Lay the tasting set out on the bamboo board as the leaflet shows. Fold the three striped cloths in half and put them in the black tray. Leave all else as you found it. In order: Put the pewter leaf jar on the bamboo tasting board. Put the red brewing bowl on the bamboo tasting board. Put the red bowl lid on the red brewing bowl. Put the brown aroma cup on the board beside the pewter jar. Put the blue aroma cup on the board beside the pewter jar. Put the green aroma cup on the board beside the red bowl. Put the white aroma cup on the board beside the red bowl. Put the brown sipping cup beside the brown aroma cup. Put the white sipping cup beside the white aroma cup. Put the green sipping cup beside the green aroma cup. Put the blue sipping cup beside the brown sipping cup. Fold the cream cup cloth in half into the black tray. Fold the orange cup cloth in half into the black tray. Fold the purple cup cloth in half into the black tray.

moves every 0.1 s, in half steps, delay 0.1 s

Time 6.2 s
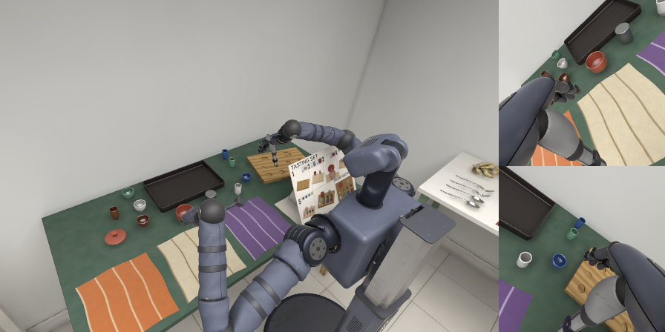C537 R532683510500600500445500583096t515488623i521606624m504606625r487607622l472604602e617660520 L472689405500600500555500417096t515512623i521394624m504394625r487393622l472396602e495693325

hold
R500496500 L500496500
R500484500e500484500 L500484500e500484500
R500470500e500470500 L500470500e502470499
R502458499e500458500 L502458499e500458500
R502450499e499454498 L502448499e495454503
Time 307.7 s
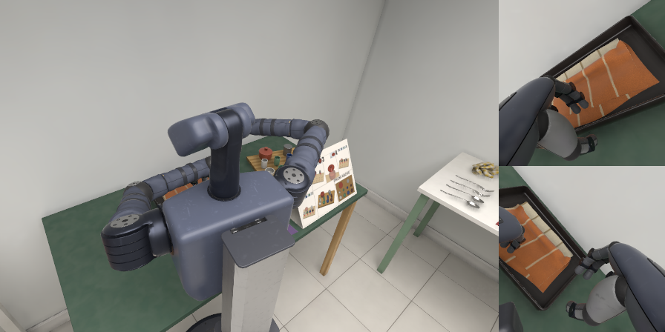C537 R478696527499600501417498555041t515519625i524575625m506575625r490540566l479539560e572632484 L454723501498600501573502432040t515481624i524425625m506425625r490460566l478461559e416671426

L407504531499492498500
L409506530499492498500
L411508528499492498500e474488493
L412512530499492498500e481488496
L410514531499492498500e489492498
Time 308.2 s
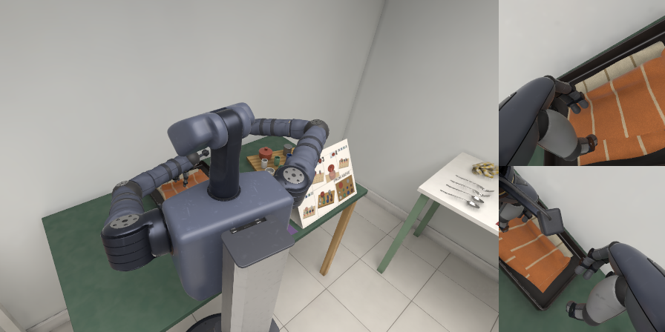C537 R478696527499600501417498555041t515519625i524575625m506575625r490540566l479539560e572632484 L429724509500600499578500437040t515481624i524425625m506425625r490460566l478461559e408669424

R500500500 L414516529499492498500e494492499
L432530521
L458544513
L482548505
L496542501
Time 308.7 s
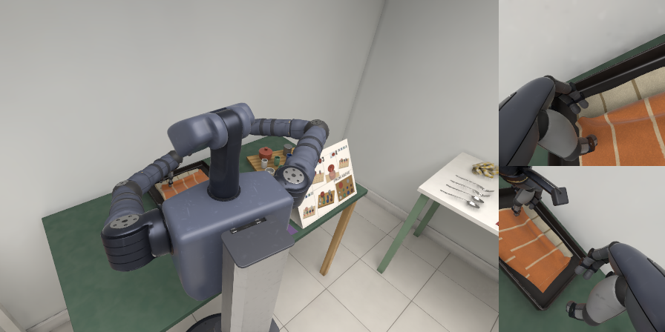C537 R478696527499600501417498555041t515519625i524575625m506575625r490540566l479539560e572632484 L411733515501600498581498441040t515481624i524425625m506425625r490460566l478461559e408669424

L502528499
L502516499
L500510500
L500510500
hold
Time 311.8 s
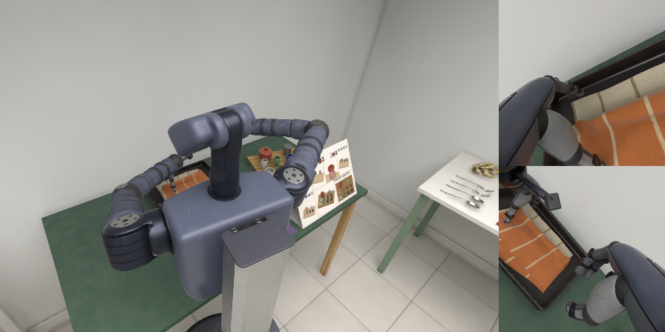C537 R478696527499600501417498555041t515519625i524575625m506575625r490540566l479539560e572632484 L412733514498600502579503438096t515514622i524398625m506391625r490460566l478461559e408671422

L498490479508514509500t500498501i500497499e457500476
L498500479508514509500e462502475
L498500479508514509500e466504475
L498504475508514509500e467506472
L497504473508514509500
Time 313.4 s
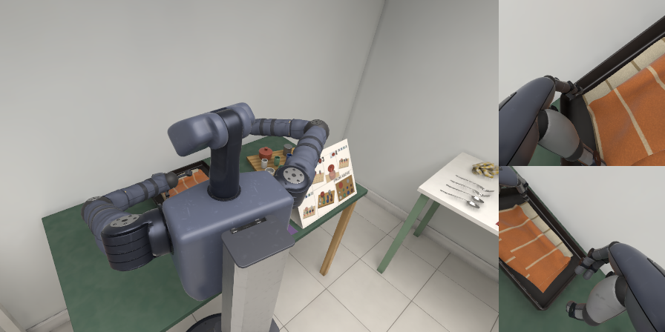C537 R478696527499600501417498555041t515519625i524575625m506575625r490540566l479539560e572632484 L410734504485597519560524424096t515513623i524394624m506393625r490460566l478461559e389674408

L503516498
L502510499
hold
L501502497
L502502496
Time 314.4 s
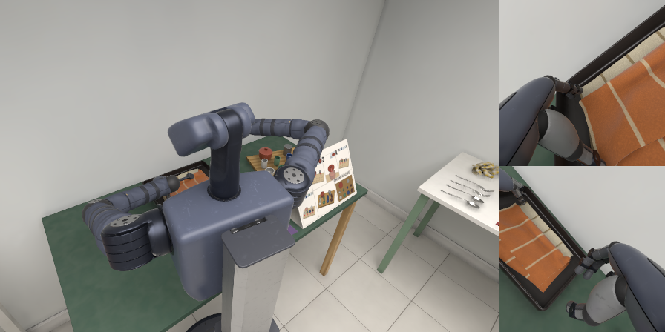C537 R478696527499600501417498555041t515519625i524575625m506575625r490540566l479539560e572632484 L412737502486597519560524424096t515512623i524394624m506393625r490460566l478461559e390676408

L507502493t501501500
L507502493
L507502493
L507502493t500502499e498496501
L507502493
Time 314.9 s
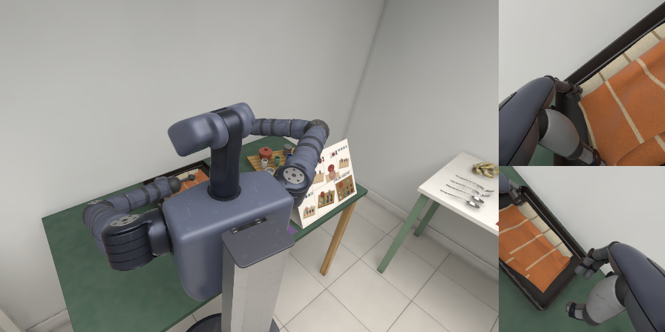C537 R478696527499600501417498555041t515519625i524575625m506575625r490540566l479539560e572632484 L414737500486597519560524424096t515512623i524394624m506393625r490460566l478461559e390677407

L507502493
L504502495
hold
hold
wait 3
L498488501t500492501i500504501m500505500
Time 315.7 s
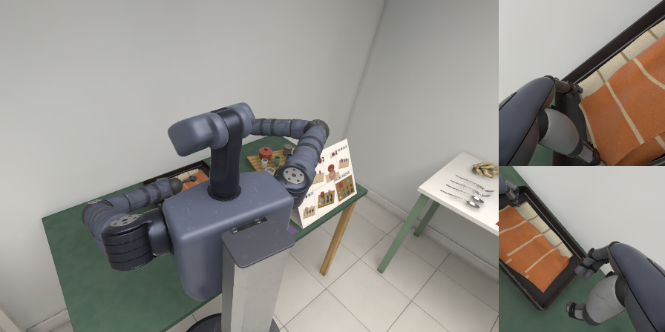C537 R478696527499600501417498555041t515519625i524575625m506575625r490540566l479539560e572632484 L415737499486597519560524424096t515513623i524394624m506393625r490460566l478461559e389676407

L498472501t500484501i500512501m500513500
L502454503500500500500t500485501i500513500m500513500
L515446504496498498500t500491501i500511500m500512500
L548452504493494493500t500492501i500511500m500512500e521480532
L582464503490490492500t500497498i500513500m500512500e541486543
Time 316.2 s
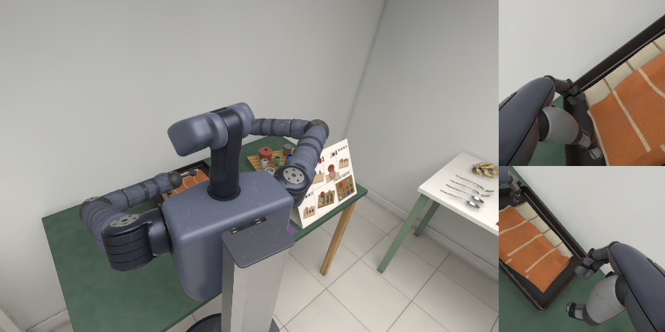C537 R478696527499600501417498555041t515519625i524575625m506575625r490540566l479539560e572632484 L416728499486597517561522424073t515497626i524409625m506408625r490460566l478461559e388673408

L584478504490490492500i500511500m500512500
L573490504491492494500t500493499i500505500m500505500
L564498503493494493500t500489500i500505500m500505500
L564498503493494493500t500496500i500503500m500502500
L564498503493494493500t501486498i499510498m500510498r500499498l501500499
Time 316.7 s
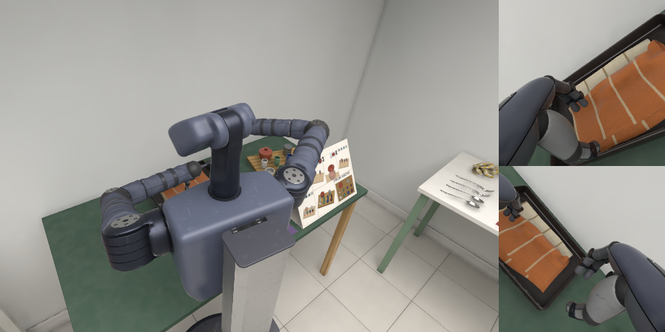C537 R478696527499600501417498555041t515519625i524575625m506575625r490540566l479539560e572632484 L436723500492599509568511427049t515487624i524423625m506422625r490460566l478461559e401673418

L563498504494494494500t500496500i500501500m500502500r499500500l501500500e551496526
L550498503495494496500t500487498i500505499m500505499r500500499l500500499
L536498503496496498500t499502501i501496501m500497501r500500501l500500501
L524500501498498497500m500497501
L522500500498498497500t500506501e515490512
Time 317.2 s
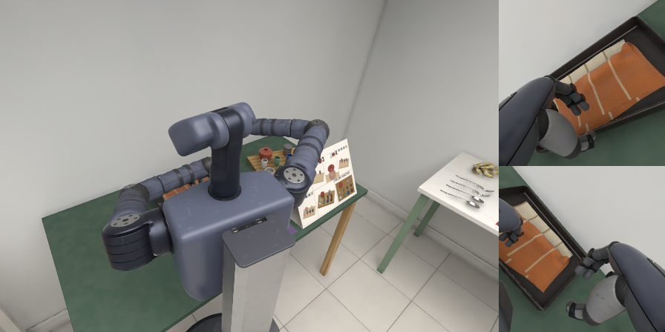C537 R478696527499600501417498555041t515519625i524575625m506575625r490540566l479539560e572632484 L451722500497600503572504431031t515475623i524429625m506429624r490460565l479461559e413672424

L514500500i500499500
hold
L500500500
hold
hold
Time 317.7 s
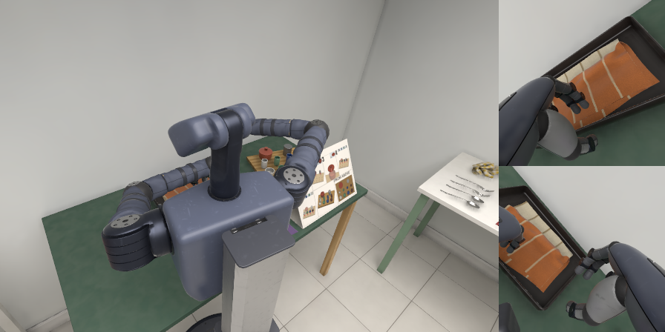C537 R478696527499600501417498555041t515519625i524575625m506575625r490540566l479539560e572632484 L455722500498600502573503431040t515481624i524426625m506425625r490460566l479461560e416671426

B493500497
B482500493
R504496495 L502496496500500500500 B469500488
B458501483
L504494492 B449501479
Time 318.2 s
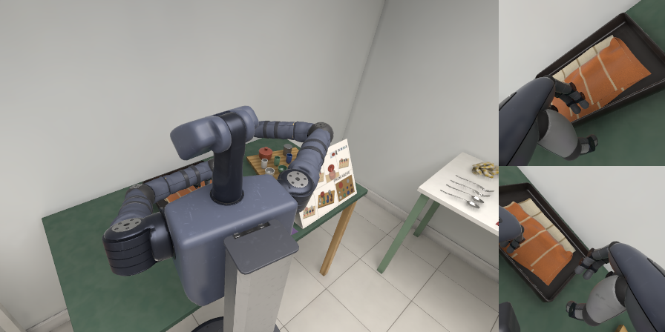C537 R484697522499600501418499557041t515519625i524575625m506575625r490540566l479539560e577632476 L460723496499600501572502430040t515481624i524426625m506425625r490460566l479461560e420671421

R504496495501500502500 L504496495 B443501478
L502500499 B439501477
R500500500 B438501476
B440501477
B445501478
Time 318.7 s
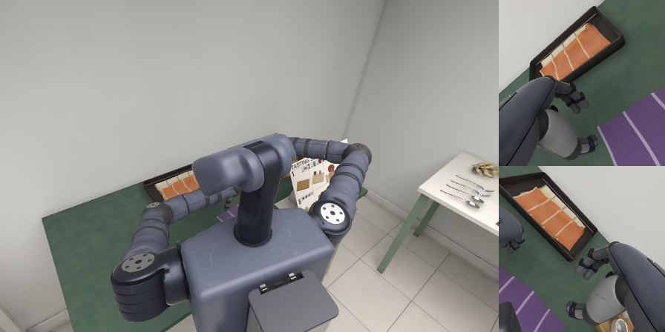C537 R512696494498600501423498563041t515519625i524575625m506575625r490540566l479539560e601632441 L486723470498600501565502424040t515481624i524426625m506425625r490460566l479461560e440671399

B452501481
R495502503 L495502503 B462501486
B474501491
B487500496
hold
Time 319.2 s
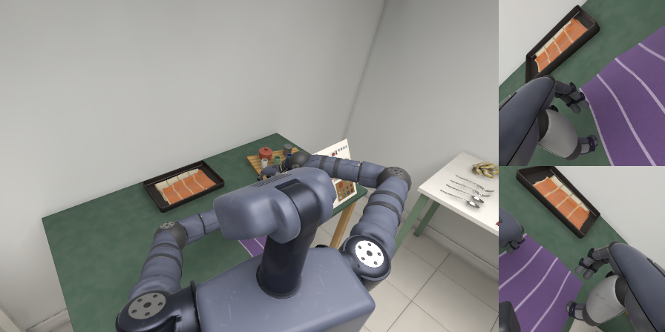C537 R532695471498600502427497568041t515519625i524575625m506575625r490540566l479539560e617632413 L504722448498600502560503420041t515481624i524426625m506425625r490460566l479461560e453671382

hold
hold
hold
hold
hold
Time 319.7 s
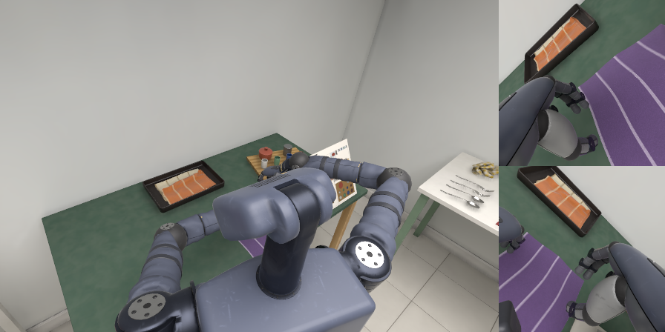C537 R532696471498600501427498568041t515519625i524575625m506575625r490540566l479539560e617632412 L504723449499600502560502420041t515481624i524426625m506425625r490460566l479461560e453671381

hold
L499508503
R500504500 L502540506
R501510497 L503572508499500498500
R500518500 L502576506
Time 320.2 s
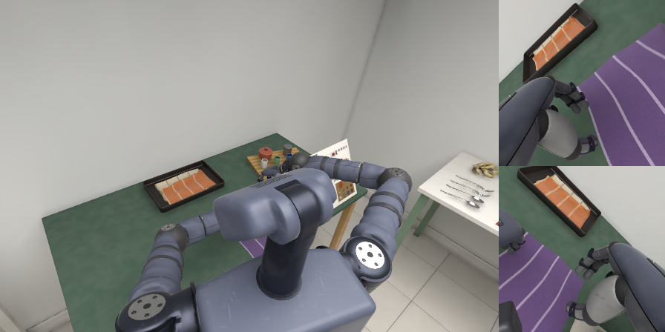C537 R532696471498600501427498568041t515519625i524575625m506575625r490540566l479539560e617632412 L504726449498600501560502420041t515481624i524426625m506425625r490460566l479461560e454673381

R500522500 L499560503
R500518500 L500536500
R499512498 L502516499
R499510498 L500508500
R500512500 L499508498
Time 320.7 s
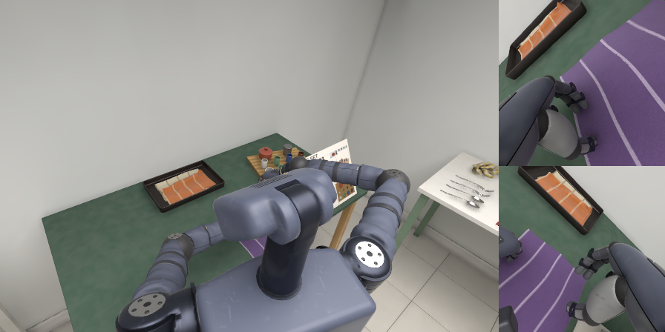C537 R532701471498600501427498568041t515519625i524575625m506575625r490540566l479539560e617634413 L505740450499600501560501420041t515481624i524426625m506425625r490460566l479461560e458679378

R500516500 L491504494e487498499
R500522500 L484504487e476500497
R498522501500502500500 L477504484e469504494
R498522501 L475504481t497501500e469504494
R498524501500502500500 L476504482t495501500
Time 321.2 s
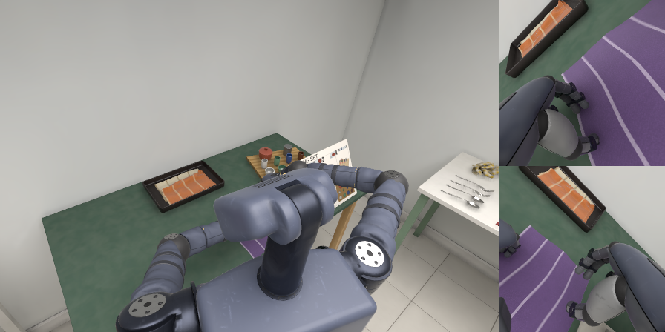C537 R532706471498600501427498569041t515519625i524575625m506575625r490540566l479539560e616636413 L502740448500600501560501420040t518481624i524426625m506425625r490460566l479461560e454679378

R498528501500504500500 L477504484
R498530501500504500500 L477504484t495501500
R500530500500504500500 L477504484t495501500
R498528501500504500500 L477504484t495501500
R498530501500504500500 L479504483t495501500
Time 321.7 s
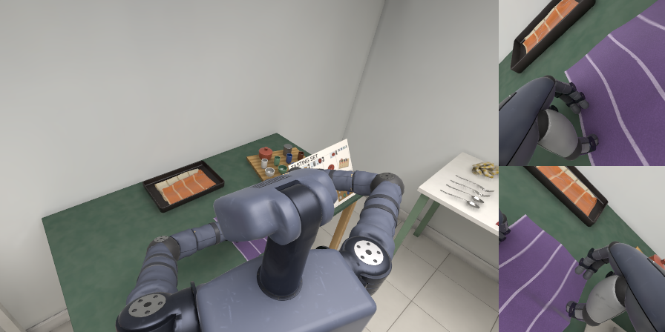C537 R532713471498600501430498571041t515519625i524575625m506575625r490540566l479539560e615639414 L497741444500600501560501420040t516481624i524426625m506425625r490460566l479461560e448680376

R499536503500504500500 L480504485
R499542503500506500500 L484504487
R499546503500508500500 L485504488
R498542501502506499500 L485504488
R500524500502504499500
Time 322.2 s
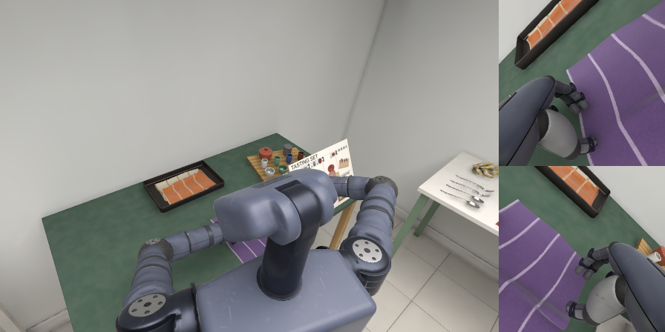C537 R532724472499600501433498575041t515519625i524575625m506575625r490540566l479539560e612644416 L493741441500600501560501420040t515481624i524426625m506425625r490460566l479461560e443680374

hold
R500500500
hold
R502504499497500499500
R517526489490500492500
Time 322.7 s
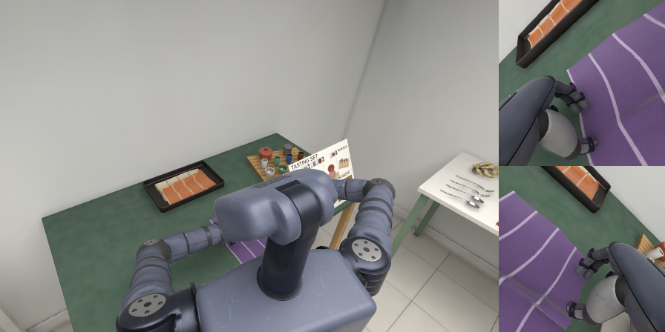C537 R532727472499600501435498576041t515519625i524575625m506575625r490540566l479539560e611646416 L492741440500600501560501420040t514481624i524426625m506425625r490460566l479461560e442681374

R529546483486500486500e489500505
R525550488486500486500e482500509 Lt498501501
R514540496489500491500 L496504498
R504526499494500494500
R500514500
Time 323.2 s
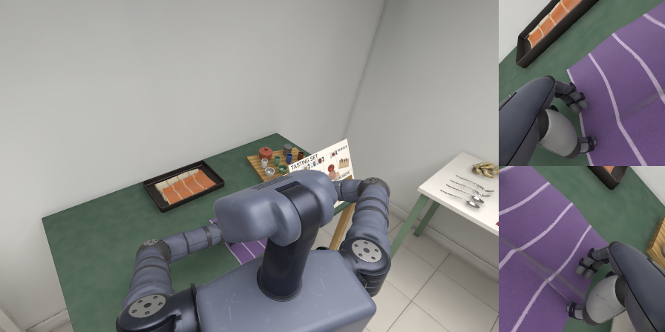C537 R538738469509599490435513575041t515519625i524575625m506575625r490540566l479539560e608647418 L492740440500600501560501420040t514481625i524426625m506425625r490460566l479461560e441681374

R499510498 Lt499501500
R498506501
R496504505 Lt499501499
R494504509
R492504513501500502500 Lt499502499
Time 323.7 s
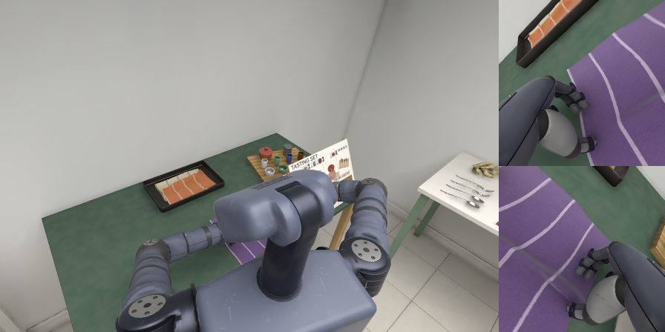C537 R537740469509599490435513575039t515519625i524573625m506574625r490540566l479539560e606648418 L492740440500600501560501420040t514481624i524426625m506425625r490460566l479461560e441681374

R492504513
R493502512 L497504499
R492502513501500502500i500504501
R492504513m500503501 Lt500501501
R492504513503500501500i500504501
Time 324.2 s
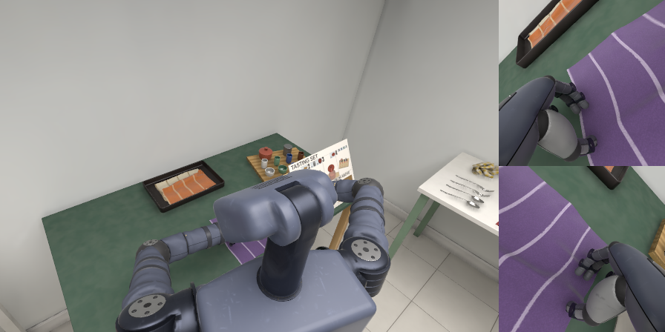C537 R535740472507599491435512575039t515519625i524572625m506573625r490540566l479539560e604649419 L492741440499600501560501420041t514481624i524426625m506425625r490460566l479461560e441681373

R492504513i500505501m501503501
R493504512i500505501
R496504508500500500500i500506501
Rm500503501
Ri501507500
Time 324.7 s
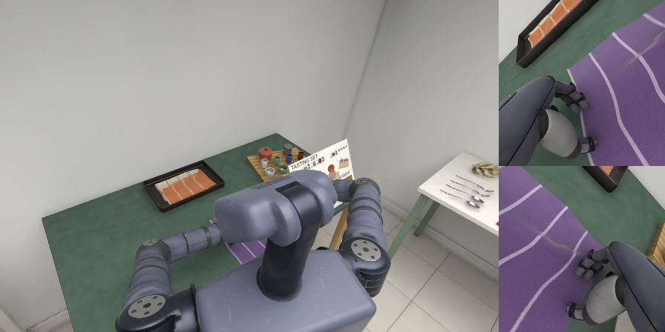C537 R533740475507599492435510575039t515519625i523572625m507574625r490540566l479539560e602649420 L492740440500600501560501420040t515481624i524426625m506425625r490460566l479461560e441681373

Rm500503501
Ri501507500
Lt499502500
Rm499504501
Ri500504501
R499504503501500502500 L498502501
R501506502505500504500i500503501 L501496502501500502500
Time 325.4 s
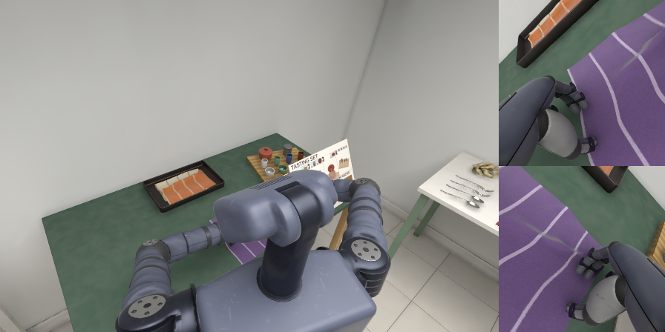C537 R533740475507599492435510575041t515519625i524576625m506574625r490540566l479539560e602649420 L492740440500600501560501420040t515481624i524426625m506425625r490460566l479461560e441681373

R503506501507500507500 L506494506
R503508501508500509500 L511496509
R502508499507500507500 L510502508t501499500
R502508499505502504500 L505504504
R500506500504502502500i501503500 L501508502
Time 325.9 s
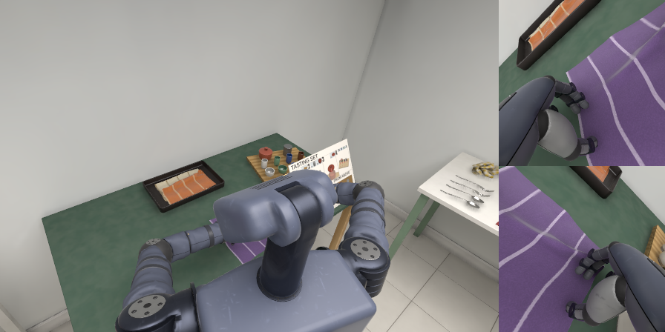C537 R533740475501600499434501575041t515519625i523575626m506575625r490540566l479539560e606651418 L494740441499600502560502420042t514482624i524426625m506425625r490460566l479461560e443680374

R500508500504500502500m501502501 L498508501t500499500
R502508499i500499500 L500506500
R502508499501500502500t501502500
Rt501506499i499496499m500496498r500500499l500500499 L498506501
Rt501510499i499495499m499493498r500500497l500500497
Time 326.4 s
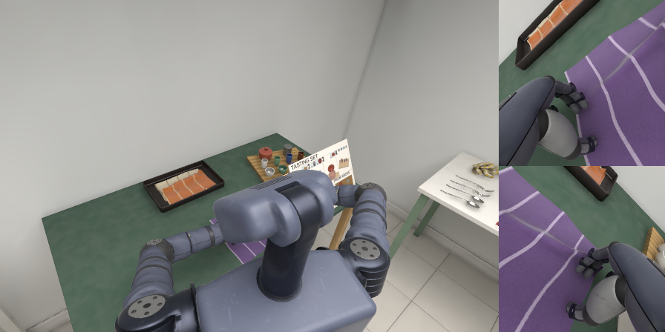C537 R533740475499600502435498576044t514518624i524577626m507577626r490540566l479539560e607652417 L494740441499600502560502420041t515481624i524426625m506425625r490460566l479461560e444681374

Rt501501500i500499500m500499500r500500501l500500499
R501508502500500500500l500500501
R499508503497500499500r500500502 Lt501500500
R499508503496500498500t501500500
hold
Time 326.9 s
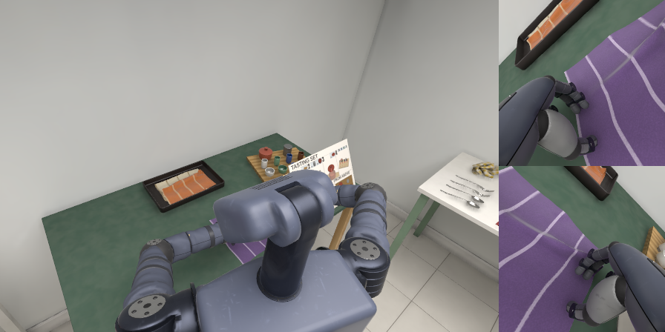C537 R533740474499600501435499576040t515519624i524575626m507575626r490540566l479539559e607652418 L494740441499600502560502420041t515481624i524426625m506425625r490460566l479461560e444681374

Rm500501500 L498506501t501499500
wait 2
Rt501505500i500494500m500495500 Lt501495500i500505500m500505500
hold
R500508500501500502500i500494500m500495500 Lt500495500i500505500m500505500
Rt500506500i500496500m500496500 Lt500495500i500504500m500504500
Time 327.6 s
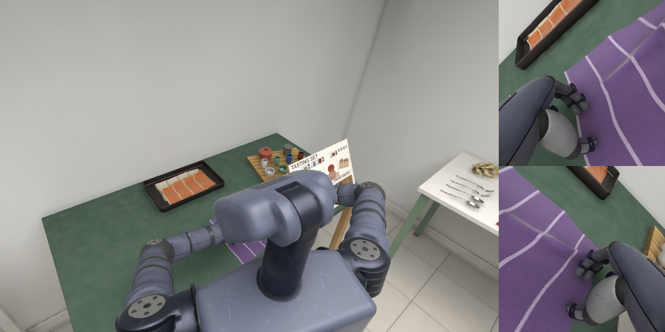C537 R533740475500600500435500576037t515519624i524571626m507571625r490540566l479539560e606651418 L494740441499600502560502420037t515481624i524430625m506429625r490460566l479461560e444681374

R501508502501500502500t501509499i500495499m500497499r500500499 L497506502501500502500t500494500
R501508502t503525494i499488496m499490496r500500497l500500498
Rt504538487i498482494m499484493l501500497 Lt501491499i499503500m500504499
Rr500500497 Lt502477494i499510497m500510496r500500498l500500498
Rt498485505i501511503m501509504r500500502l500500502 Lt501493499i500501500m500501500r500501500l501500500
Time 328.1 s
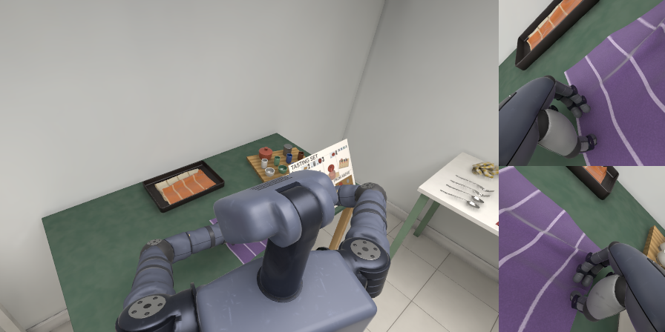C537 R534741474499600501435499576001t517541620i523556622m506558621r490540564l479539558e607652417 L495740441499600502560502420031t514479625i524434625m506434625r490460566l479461560e444681374

Rt498479506i501513503m501513505r500500502l500500502 L497506502t501500500i500496500m500496501r500500501
Rt498477506i501515504m500512505 Lt500508502i501493502m500494502r500500501l500500501
Rt499481503i500510502r500500501l500500501 Lt500508502i500495501
R503506498500500500500t499485502i500501500 Lt499508502i500496501m500498501
R503508498t500487501i500497499 Lt499508502m500498501
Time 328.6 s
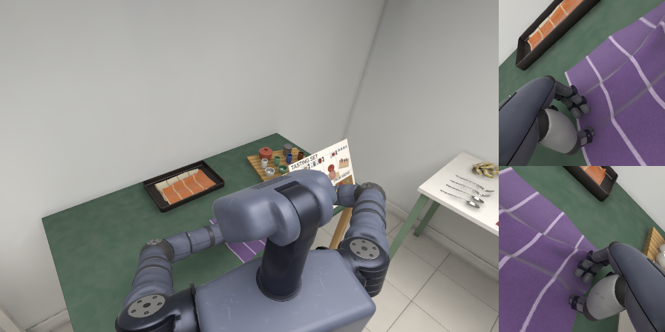C537 R533740475498600501435498576026t515528624i524571626m506568626r490540565l479539559e607652418 L494741441498600502560503420020t516469623i524434625m506434625r490460566l479461560e444681374

Rt500490501i500496499m500501500 Lt499509502
R500500500500500500500 L500500500m500498500
Lt499509502i500501500
Rt500495501m500499499 L502502499t500508501i500502500m500501500
R502502499t500499500m500498499
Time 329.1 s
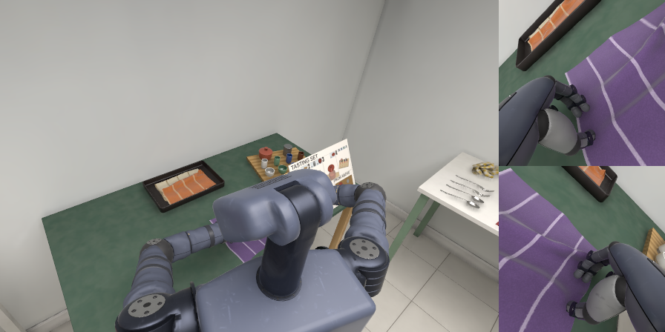C537 R533740475498600502435497576034t515519625i524567625m506569626r490540566l479539560e607652417 L494740442498600502560503420027t515474625i523432626m506432625r490460566l478461560e444681374

Rt500501500
Rt500502500
Rt500503500m500499500 Lt500504501
Rt501504500
R501502502496500498500t501504500 L502504499496500498500t500503501
R499504503493500493500t501505499 L500504500491500494500t500503500
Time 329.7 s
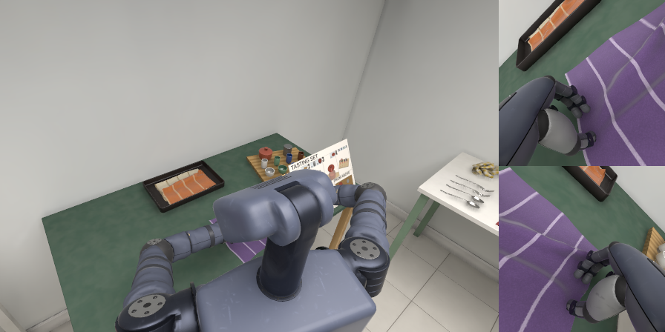C537 R533740475499600501435498576030t515522625i524567625m506567625r490540566l479539560e607652417 L494740442498600502560502420027t515475625i523433626m506433626r490460566l478461560e444681374

R496502505492500491500t500505499 L498502501489500491500t500503500
R495502503489500491500 L498502501489500491500
R499502498493500493500 L502502499491502494500t500497500
R504502495 L504502495t500496499
R506502491i500500501m501501501 L506504491i500501499
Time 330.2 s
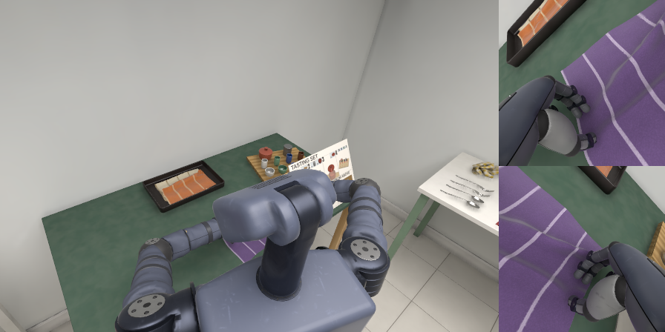C537 R533740475505600494435508576024t515527624i523567625m506566625r490540566l479539560e603649420 L494740442505600494559492420028t515476625i523432626m506433626r490460566l478461560e443680374

R508504490 L508504490
R509504489 L508504490i500503499
R508506487t500499500 L506504491i500503500
R509506489i500496499 L508504490i500501500
R509506489i500495499 L508504490
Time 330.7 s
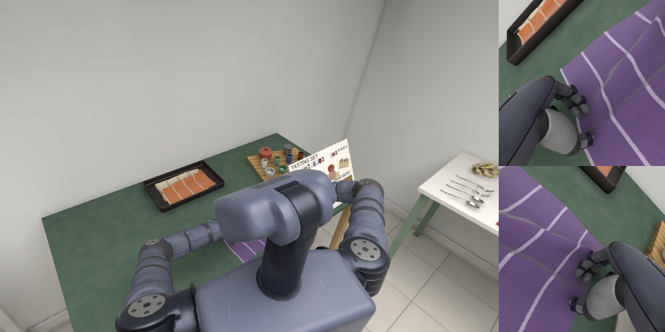C537 R534740473505600494435507576026t515527624i524570626m507567626r490540566l479539560e605649419 L495740440505600494559492420026t515473624i524434625m506431626r490460566l478461560e443681374

R508506490i500495499 L507504493i500499500m500503499
Ri500496499m499499499
Ri500501500
Rm499497499 Lm500503499
hold
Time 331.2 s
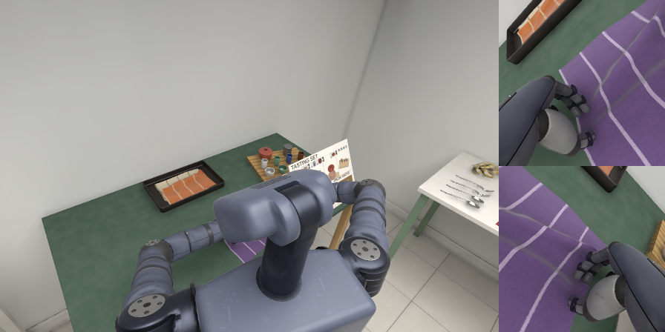C537 R535740472505600494435508576025t515526624i524565625m506568625r490540566l479539560e606649418 L496740439505600494559492420026t515473624i524433625m506432625r490460566l478461560e443681374

R505496497500500500500m500497500
R506478494503500505500i500502500
R509466484511500509500i500501500m500499500 Lm500499501
R520476458516500513500m500501500 L503502498499500498500i500501501
R528496438517500515500
